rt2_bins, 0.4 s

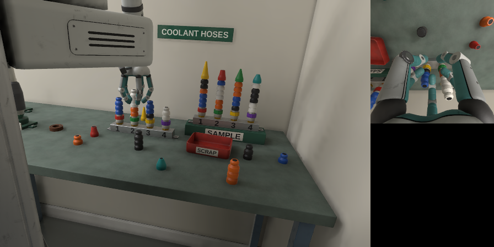R 368 267 1033, 0 0 -100, 36 93 0, 40, tips 0 -28 147, 27 -9 147, 16 22 147, -16 22 147, -26 -9 147. Base. Camera -85 -428 1231, 68 65 -33, 70 -71 6

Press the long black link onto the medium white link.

0 107 88 82 128 128 128 190 128 128 128 128 128 128 128 128 128 128 128 128 128 128 128 128 128 128
